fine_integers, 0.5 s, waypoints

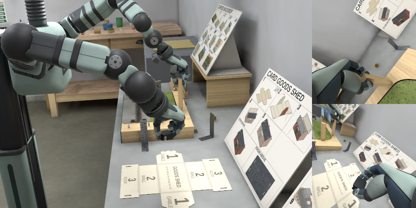R 463 -460 190, -13 28 -95, 91 42 0, 26, tips 13 17 105, 20 55 106, 5 55 106, -9 37 47. L 558 30 177, 0 11 -99, -100 1 0, 12, tips 13 -27 104, 20 -51 105, 5 -50 105, -8 -32 50. Base. Camera 406 -1306 590, 4 94 -35, 100 -6 -5
46293,-46049,18989,-15491,-24142,-2465,2552,1277,1719,10473,1987,5532,10558,530,5532,10557,-857,3662,4685,55793,3018,17690,-21489,21754,1218,1165,1267,-2666,10441,1952,-5136,10482,524,-5046,10535,-826,-3178,4962,0,0,0

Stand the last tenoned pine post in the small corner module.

46294,-46041,19010,-15491,-24142,-2464,1058,1477,2619,10273,1885,5044,10443,479,5146,10428,-856,3670,4687,55834,3042,16442,-21487,21753,1214,0,1376,-3787,10127,1888,-4694,10336,538,-4459,10342,-829,-3164,4990,1,24,1
